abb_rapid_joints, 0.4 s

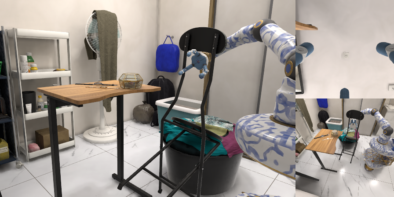R joints 54 61 41 64 -151 -101 2, 531 -97 804, -9 96 -28, -87 6 48, 111, tips 0 -63 147, 55 32 147, -55 31 147. Torso joints 273. Base. Camera -40 821 875, 66 -72 -21, -73 -68 2
MoveAbsJ [54.3,60.7,40.5,64.4,-151.0,-101.2,2.0], vmax, fine, tool0;
g_MoveTo 111.1;
Set_thumb [0.0,-63.3,146.8];
Set_index [55.4,31.9,146.6];
Set_middle [-55.0,31.5,147.3];
Set_torso [273.4];
Set_base [0.0,0.0,0.0];

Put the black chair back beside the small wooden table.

MoveAbsJ [52.6,59.3,37.0,65.6,-151.6,-99.5,-0.4], vmax, fine, tool0;
g_MoveTo 111.4;
Set_thumb [0.0,-63.3,147.0];
Set_index [55.3,32.3,146.7];
Set_middle [-55.3,32.1,146.6];
Set_torso [274.8];
